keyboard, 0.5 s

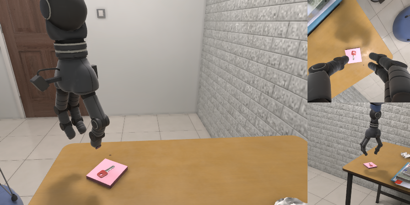R -161 241 403, 1 100 0, -78 0 63, 56, tips 0 -40 177, 15 38 178, -15 39 178. Camera 370, 0 38 93, 100 0 0

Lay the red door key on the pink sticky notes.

> a6 r10 w1 x1
